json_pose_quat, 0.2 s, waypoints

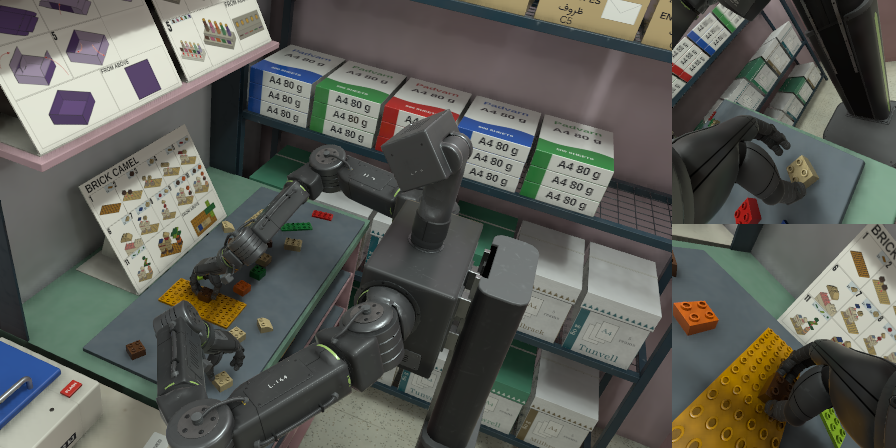R 541 -31 36, 1 0 -100, 100 2 1, 26, tips 13 18 104, 20 57 105, 5 57 104, -9 36 47, -18 35 43. L 364 179 60, 0 0 -100, 42 91 0, 43, tips 13 -11 104, 20 -67 106, 5 -67 105, -8 -33 55, -18 -33 50. Base. Camera -49 920 1024, 24 -80 -56, -92 -38 14
{"right": {"position": [0.541, -0.031, 0.036], "rotation": [0.002, 0.698, 0.716, 0.002], "gripper": 0.026, "thumb": [0.013, 0.018, 0.104], "index": [0.020, 0.057, 0.105], "middle": [0.005, 0.057, 0.104], "ring": [-0.009, 0.036, 0.047], "little": [-0.018, 0.035, 0.043]}, "left": {"position": [0.364, 0.179, 0.060], "rotation": [0.001, 0.213, 0.977, -0.001], "gripper": 0.043, "thumb": [0.013, -0.011, 0.104], "index": [0.020, -0.067, 0.106], "middle": [0.005, -0.067, 0.105], "ring": [-0.008, -0.033, 0.055], "little": [-0.018, -0.033, 0.050]}, "base": [0.000, 0.000, 0.000]}

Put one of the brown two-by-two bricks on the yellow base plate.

{"right": {"position": [0.541, -0.031, 0.034], "rotation": [0.002, 0.698, 0.716, 0.000], "gripper": 0.028, "index": [0.020, 0.058, 0.105], "middle": [0.005, 0.058, 0.104], "little": [-0.018, 0.034, 0.043]}, "left": {"position": [0.365, 0.179, 0.060], "rotation": [0.000, 0.213, 0.977, -0.001], "thumb": [0.013, -0.012, 0.105], "middle": [0.005, -0.068, 0.105]}}
